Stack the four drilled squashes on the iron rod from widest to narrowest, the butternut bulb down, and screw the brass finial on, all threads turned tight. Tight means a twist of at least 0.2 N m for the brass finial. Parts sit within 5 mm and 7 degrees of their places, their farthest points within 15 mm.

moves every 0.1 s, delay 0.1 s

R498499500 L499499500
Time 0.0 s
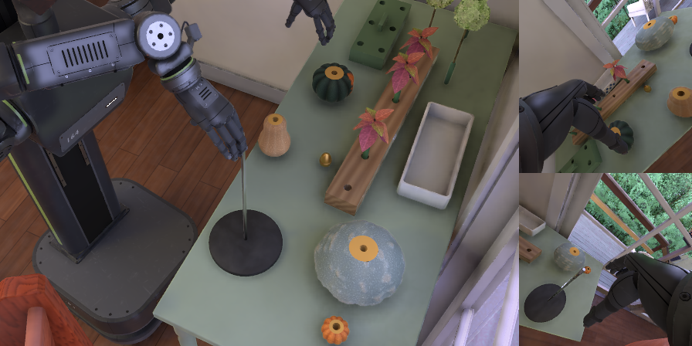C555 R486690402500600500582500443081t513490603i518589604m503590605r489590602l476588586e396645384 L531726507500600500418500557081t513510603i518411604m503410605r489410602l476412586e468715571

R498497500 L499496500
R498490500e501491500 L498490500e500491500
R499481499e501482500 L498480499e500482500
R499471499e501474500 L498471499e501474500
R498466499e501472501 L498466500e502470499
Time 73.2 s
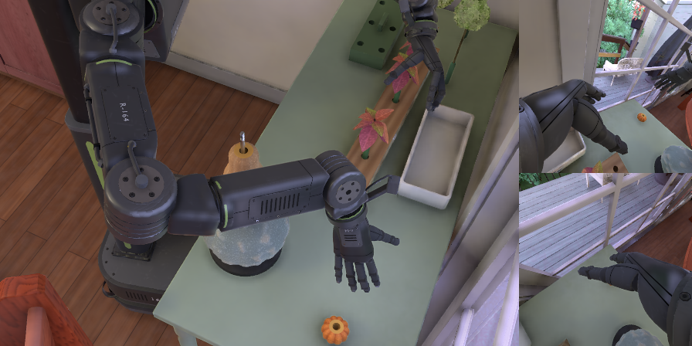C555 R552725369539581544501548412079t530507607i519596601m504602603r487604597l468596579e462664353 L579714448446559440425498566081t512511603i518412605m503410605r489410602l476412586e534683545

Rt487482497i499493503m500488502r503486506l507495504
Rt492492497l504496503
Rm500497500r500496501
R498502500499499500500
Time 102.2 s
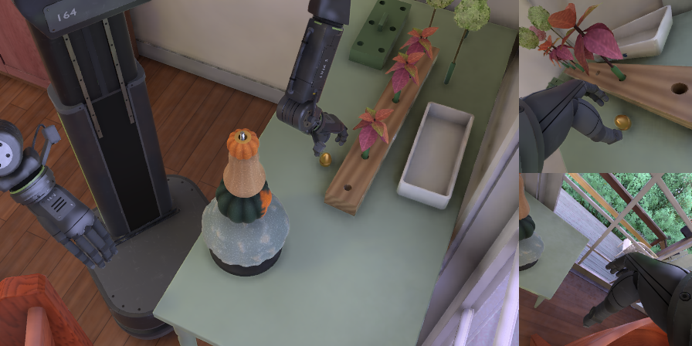C555 R435702360501600501583500444081t513490603i518589604m503589605r489591602l476588586e344631365 L546778463500600500417500445054t512494605i519428605m505428605r491466555l482467550e537674490

L498525501t500495500i500505500m500505500
L498524501t500496500i500505500m500505500
L498520501t500496500i500505500m500505500
L498512501t500496500i500505500m500505500
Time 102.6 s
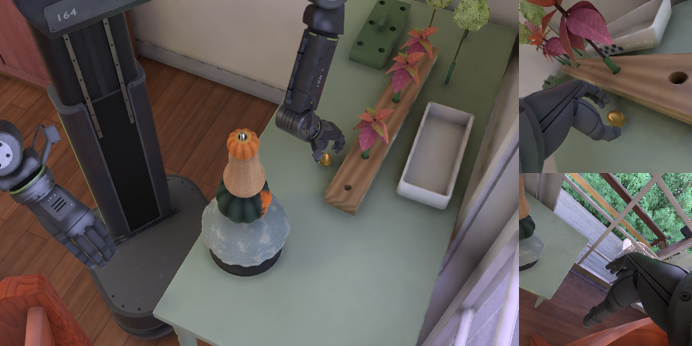C555 R435702360501600501583500444081t513490603i518589604m503589605r489591602l476588586e344631365 L545786463500600500417500445042t513488605i519434605m505435605r491466555l482467550e533679488

Lt500496500i500505500m500505500
Lt500496500i500505500m500505500
Lt500496500i500505500m500505500
Lt500495500i500505500m500505500
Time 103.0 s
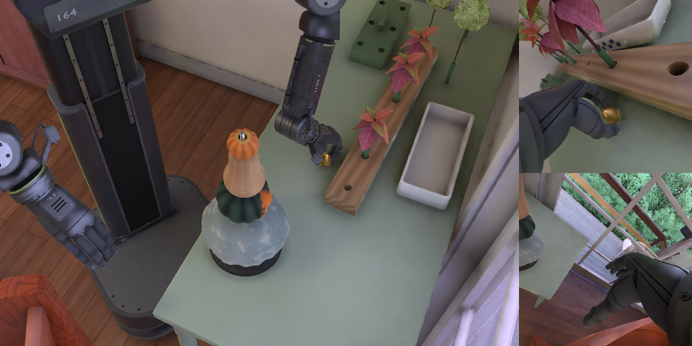C555 R435702360501600501583500444081t513490603i518589604m503589605r489591602l476588586e344631365 L545788463500600500417500445031t513484605i519440605m505441605r491466555l482467550e533680487

Lt500495500i500505500m500505500
Lt500495500i500505500m500505500
Lt500499500i500505500m500501500
Lt500495499i500502499m500502499
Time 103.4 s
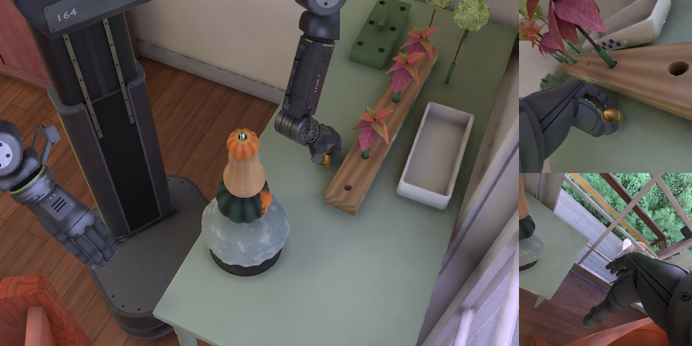C555 R435702360501600501583500444081t513490603i518589604m503589605r489591602l476588586e344631365 L545788463500600500417500445023t513480605i520445606m505445606r491466555l482467550e533680487

Lt501488497i500504499m500505498r500499498l500500499
Lt502481494i499506497m499508496r500500497l500500498
Lt502481494i499508497m499509496
Lt502481495i499509497m499510496r500500498l501500498
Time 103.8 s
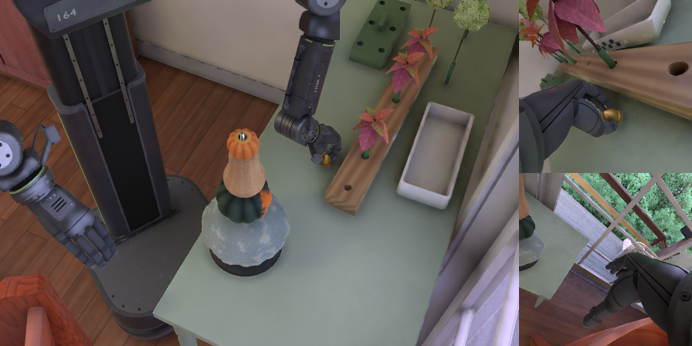C555 R435702360501600501583500444081t513490603i518589604m503589605r489591602l476588586e344631365 L545788463500600500417500445021t513478604i520445605m505445605r491466553l482467548e533680487

Lt501482495i499510497m500511496r500500498l501499498
Lr500500498
Lr500500498l500500498
hold
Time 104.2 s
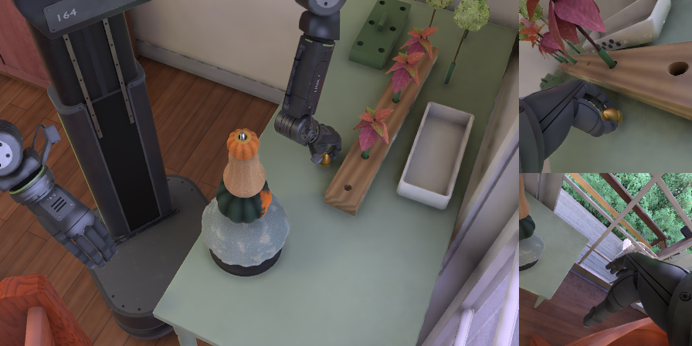C555 R435702360501600501583500444081t513490603i518589604m503589605r489591602l476588586e344631365 L545788463500600500417500445020t513478604i520446605m505446606r492466551l483466546e533680487

Li498509498r500500498l500500498
hold
hold
Lt502482495r500499498l500499499
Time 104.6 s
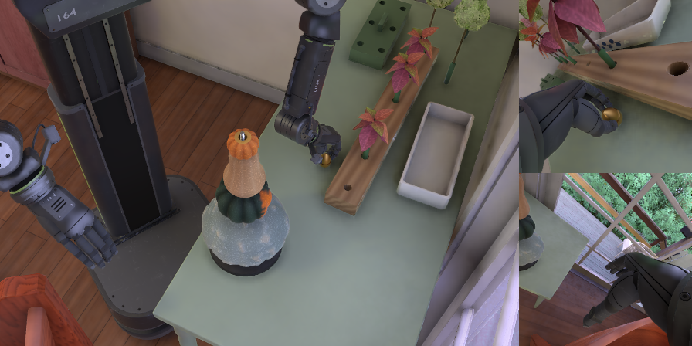C555 R435702360501600501583500444081t513490603i518589604m503589605r489591602l476588586e344631365 L545788463500600500417500445020t513478604i520446606m505446606r492466549l482466544e533680487

hold
L499496501
L499489501e507491501
L497479500500503500500
L491471499500507500500
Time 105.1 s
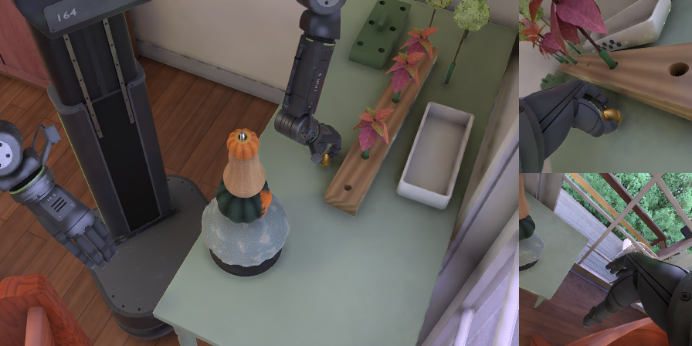C555 R435702360501600501583500444081t513490603i518589604m503589605r489591602l476588586e344631365 L545786463500600500416500445020t513478604i520446606m505446606r492466548l482466543e534678488

L485471498500513500500
L478481498500518500500
L474492496500522500500
L473498493500524500500
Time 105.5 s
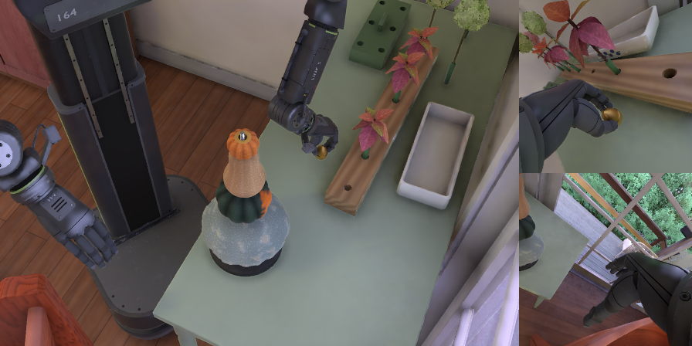C555 R435702360501600501583500444081t513490603i518589604m503589605r489591602l476588586e344631365 L540779463500600500409500458020t513478604i520446606m505446606r492466548l482466543e537674491

L476497489500525500500e499501496
L482492483500526500500e502497494
L490485474500526500500e506491492
L499476465500525500500e510485492
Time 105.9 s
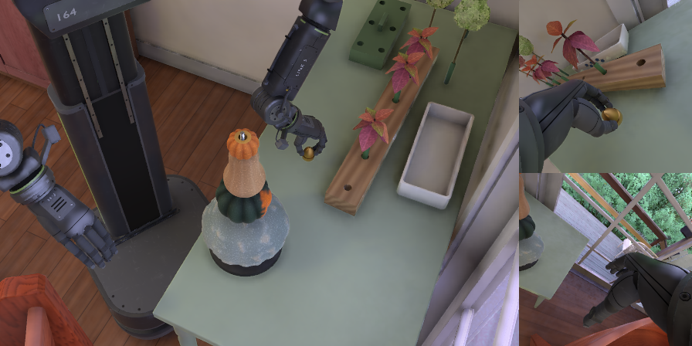C555 R435702360501600501583500444081t513490603i518589604m503589605r489591602l476588586e345631365 L532777458500600500401500489020t513478604i520446606m505446606r492466548l482466543e537674490

L507468457500524500500e513479492
L514462451499523500500e515474492
L518458448499522500500e515472491
L521456446500522500500e515470491
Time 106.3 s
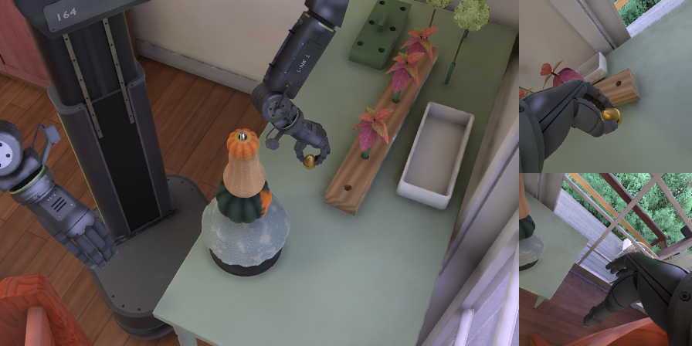C555 R435702360501600501583500444081t513490603i518589604m503589605r489591602l476588586e345631365 L535767444500600500401500512020t513478604i520446606m505446606r492466548l482466543e542666487

L521457448500521500500e513472491
L519461452500519500500e511474491
L516467461499515500500
L512475471499511500500
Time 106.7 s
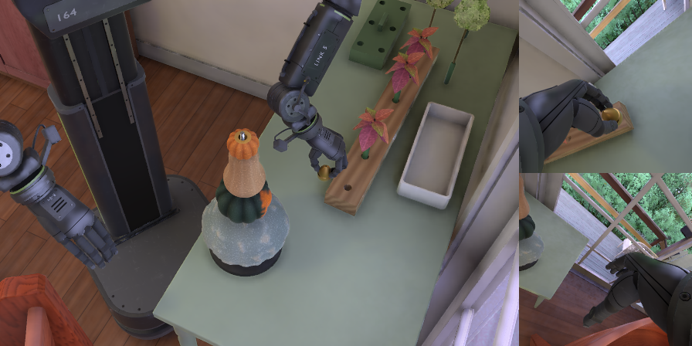C555 R435702360501600501583500444081t513490603i518589604m503589605r489591602l476588586e344631365 L542753426500600500407500537020t513478604i520446606m505446606r492466548l482466543e546658484

L507483481499507500500
L504491490500504500500
hold
hold
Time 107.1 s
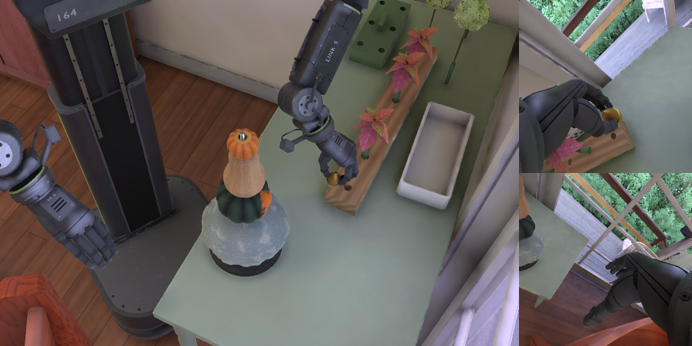C555 R435702360501600501583500444081t513490603i518589604m503589605r489591602l476588586e344631365 L544749421500600500409500542020t513478604i520446606m505446606r492466548l482466543e546655483

L499499501
hold
hold
B496506501
B489518502
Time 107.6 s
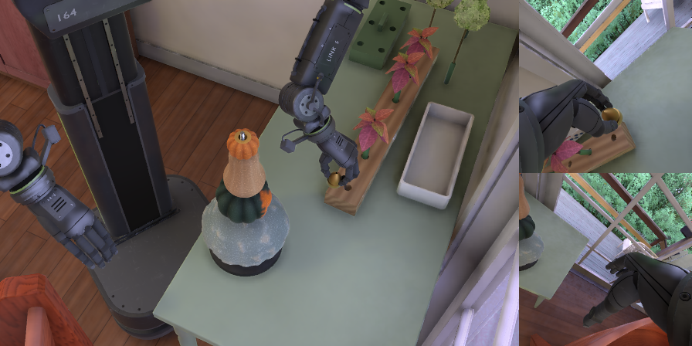C555 R435703360501600501583500444081t513490603i518589604m503589605r489591602l476588586e345631366 L544749422500600501409500542020t513478604i520446606m505446606r492466548l482466543e547655484

B483529503
R503496508499500501500 B482531503
B487523502
hold
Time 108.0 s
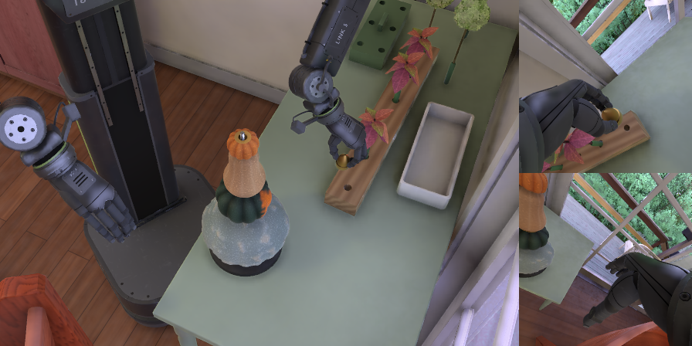C555 R443701375500600500584500445081t513490603i518589604m503589605r489591602l476588586e352631377 L551749437500600499409500542020t513478604i520446606m505446606r492466548l482466543e553655497

hold
hold
hold
Lt503482495i499510497r500499499l500499499
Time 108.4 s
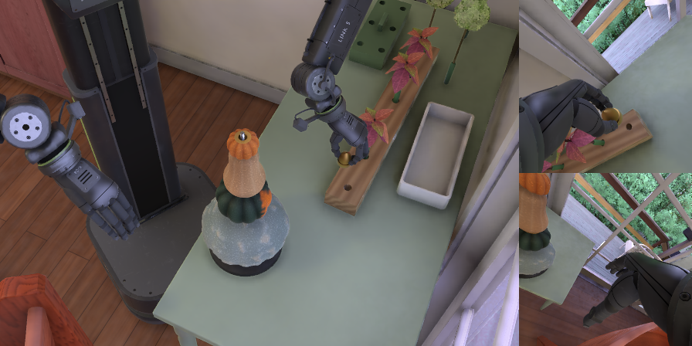C555 R441703371501600501583500445081t513490603i518589604m503589605r489591602l476588586e352631377 L549749433500600501409500542020t513478604i520446606m505446606r492466547l482466543e553655496

L503500508499500500500
hold
hold
hold
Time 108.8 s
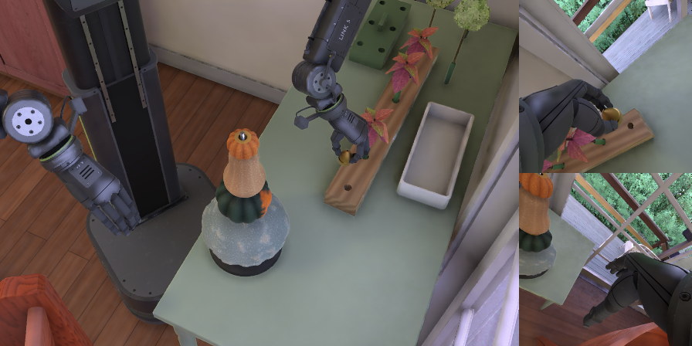C555 R443702374500600500583500445081t513490603i518589604m503589605r489591602l476588586e352631377 L551749436500600500409500542020t513478605i520446606m505446606r492465547l481465542e553655497

hold
L498498500
hold
R500499503
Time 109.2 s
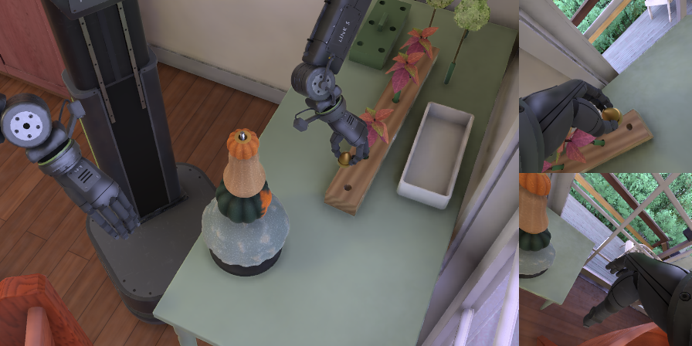C555 R442702372500600501583500445081t513490603i518589604m503589605r489591602l476588586e352631377 L550749435500600500409500542020t513478605i520446606m505446606r492465547l481465542e553655497

R500499502
hold
hold
hold
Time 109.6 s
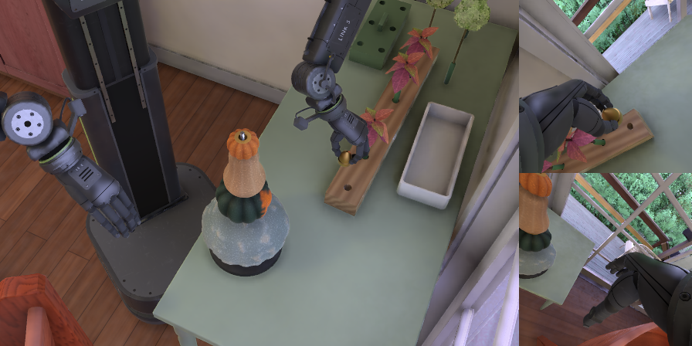C555 R442702373500600501583500445081t513490603i518589604m503589605r489591602l476588586e352631377 L550749435500600500409500542020t513478605i520446606m505446606r492465547l481465542e553655497

hold
hold
L496493498500502500500
L492485494500505500500
L485472488500509500500
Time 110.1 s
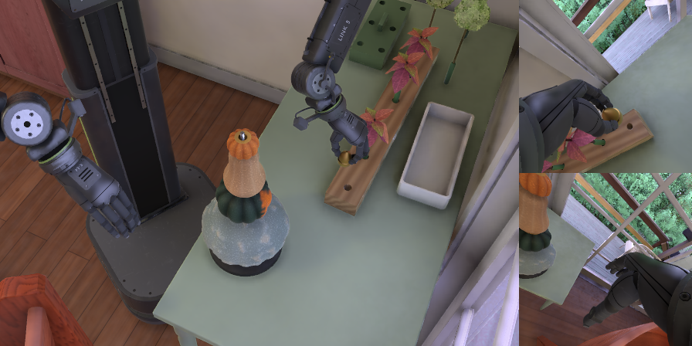C555 R442702373500600501583500445081t513490603i518589604m503589605r489591602l476588586e352631377 L550748434500600500410500543020t513478605i520446606m505446606r492465547l481465542e553655497

L478462484500512500500
L473452479500515500500e506479499
L469445476500517500500e506476495
L467441474500519500500e505475492
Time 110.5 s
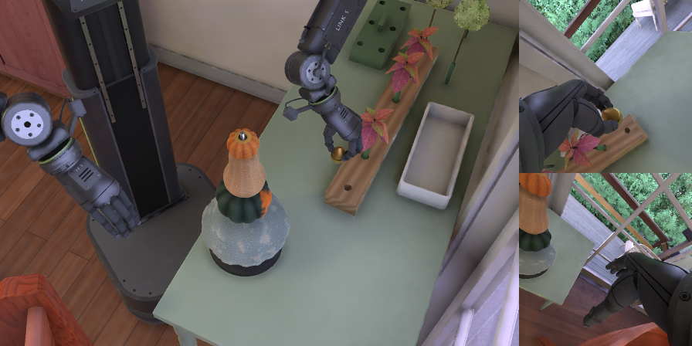C555 R442702373500600501583500445081t513490603i518589604m503589605r489591602l476588586e352631377 L543736429500600500416500555020t514479605i520446606m505446606r492465547l481465542e555649497

L466440474500520500500e505473491
L466439474500520500500e504472489
L466439474500520500500e503471486
L466439474500520500500
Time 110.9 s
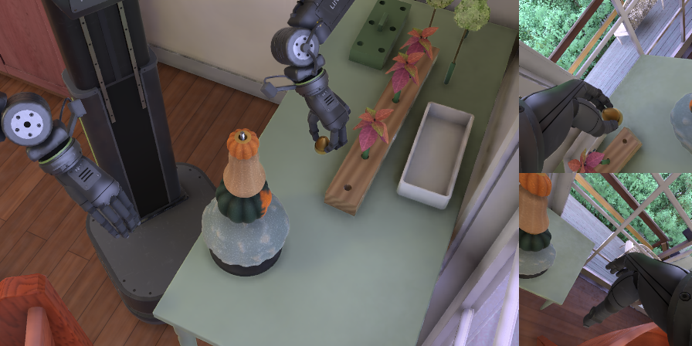C555 R442702373500600501583500445081t513490603i518589604m503589605r489591602l476588586e352631377 L532716420501600500430500572020t514479605i520446606m505446606r492465547l481465542e556640494

L466440474500520500500
L466439474500520500500
L464440474500520500500e498469479
L459445478500520501500e494469474
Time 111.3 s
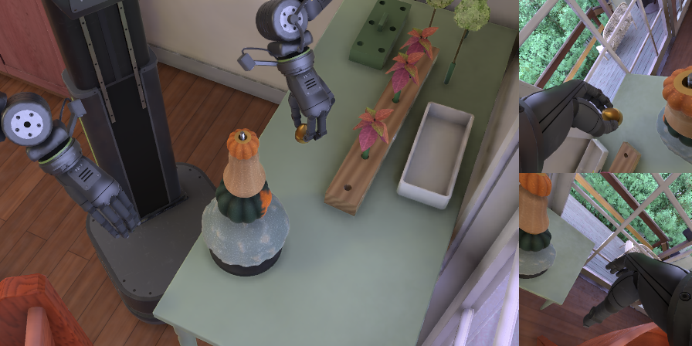C555 R442702373500600501583500445081t513490603i518589604m503589605r489591602l476588586e352631377 L521697412501600500448500585020t514479605i520446606m505446606r492465547l481465542e555631487

L452452483500519501500
L448465490500516501500e490476468
L449478497500513500500e488477467
L458490502500509500500e489480473
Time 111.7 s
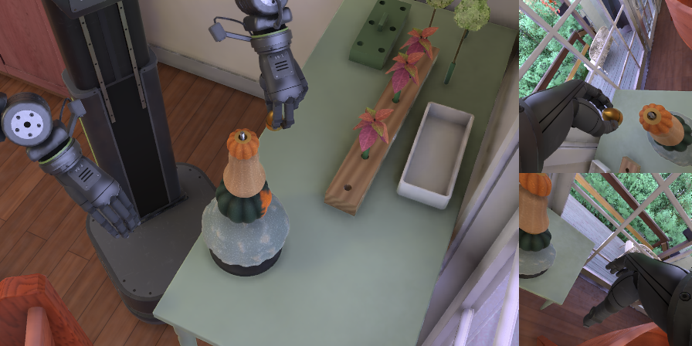C555 R442702373500600501583500445081t513490603i518589604m503589605r489591602l476588586e352631377 L505682406500600500467500594020t514479605i520446606m505446606r492465547l481465542e552622478

L470497505e490484479
L483499504t501482494i498510496r500499500e494489488
hold
hold
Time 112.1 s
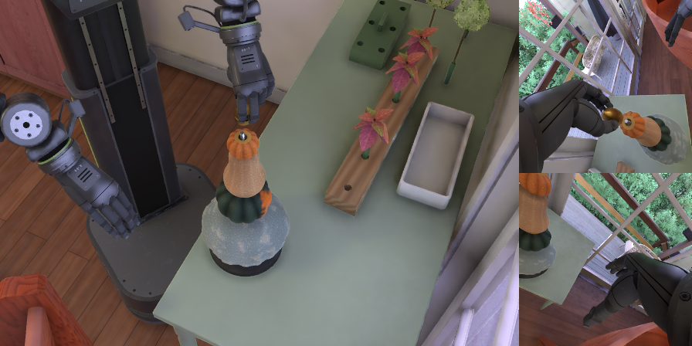C555 R442702373500600501583500445081t513490603i518589604m503589605r489591602l476588586e352631377 L496681407500600500472500596020t513479604i520447605m505446606r492464547l481465542e550618472

L499500502
hold
hold
hold
hold
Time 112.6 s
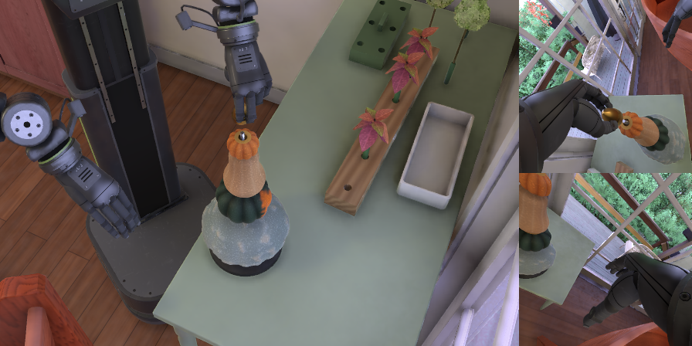C555 R442702373500600501583500445081t513490603i518589604m503589605r489591602l476588586e352631377 L495681407500600500472500596020t513479604i520447605m505446606r492464547l481465542e550618472

hold
L500501501
L500503501
L500505501
L500506501499501500500
L500507501
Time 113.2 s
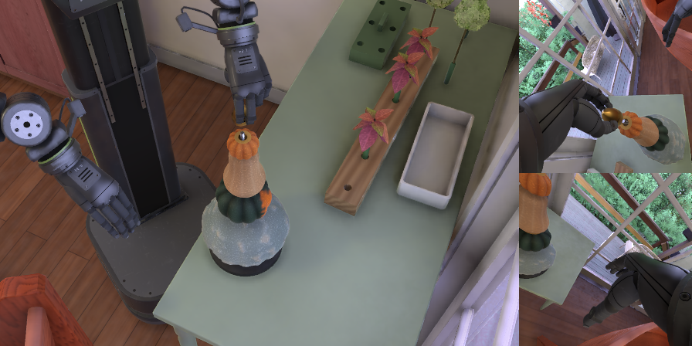C555 R442702373500600501583500445081t513490603i518589604m503589605r489591602l476588586e352631377 L496682407500600500472500596020t513479604i520447605m505446606r492464547l481465542e550619472

L500507501
L500507501
L500507501
L500506501
